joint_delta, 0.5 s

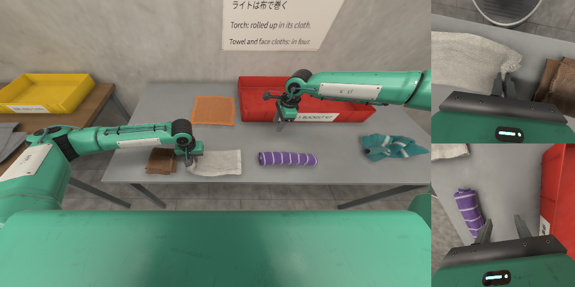R joints 103 50 -117 103 -85 71 -40, 581 -287 130, -1 0 -100, 100 0 -1, 50. L joints 65 38 -89 118 66 -82 81, 450 100 28, 1 -8 -100, 0 100 -8, 7. Torso joints 646. Base. Head 0 55. Camera 127 0 626, 57 0 -82, 0 -100 0

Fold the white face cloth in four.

R500500500501500500500500 L552407515486547392568499 B500500500
